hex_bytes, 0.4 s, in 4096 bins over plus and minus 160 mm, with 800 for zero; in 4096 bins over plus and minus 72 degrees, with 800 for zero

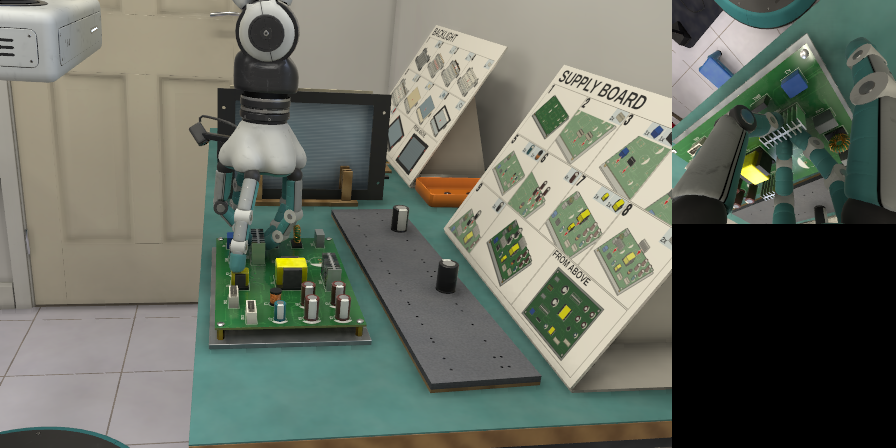R -76 326 779, -1 100 -6, 99 2 15, 12, tips 0 -15 146, 89 -29 145, 8 11 146, -8 11 145, -89 -29 145. Base. Camera 376, 2 36 93, 100 -7 0

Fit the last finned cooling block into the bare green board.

8087FF870800800800FFF8008427BF8008008007E87C57C78187CA7D9800800800800800800
